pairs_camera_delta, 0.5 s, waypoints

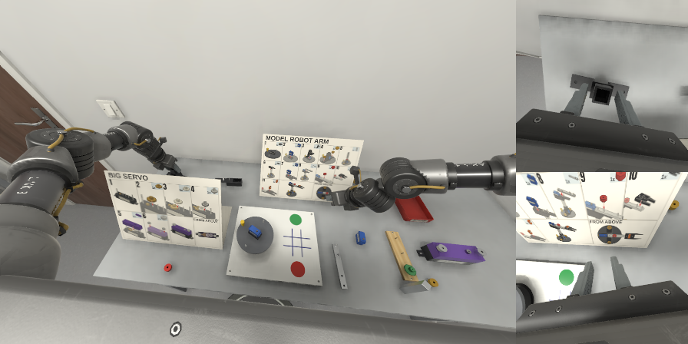R 298 100 675, -9 17 98, 99 -13 11, 32. L -429 -15 872, 7 43 90, 96 21 -18, 49. Base. Head 5 50. Camera 727, 0 -64 -77

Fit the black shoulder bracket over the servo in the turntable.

R: position x=+0 y=+0 z=+0 | L: position x=+0 y=+0 z=+1 grip=-49 | base forward=+0 left=+0 turn_left=+0.0
